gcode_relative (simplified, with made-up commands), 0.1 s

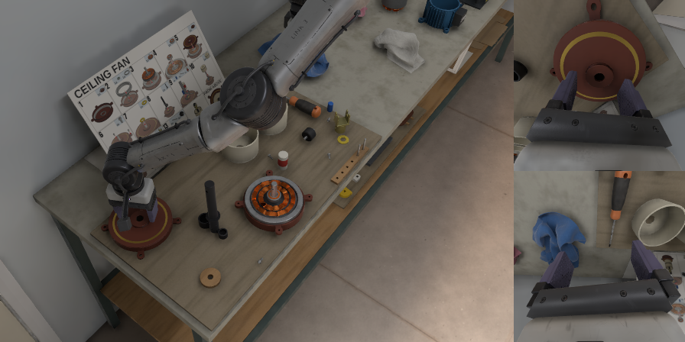R 60 -56 184, 0 0 -100, 67 74 0, 94. L 584 273 68, -1 0 -100, 90 -43 -1, 66. Base. Camera 525 1046 1105, -18 -60 -78, -96 29 0

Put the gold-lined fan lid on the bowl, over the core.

G4 P0
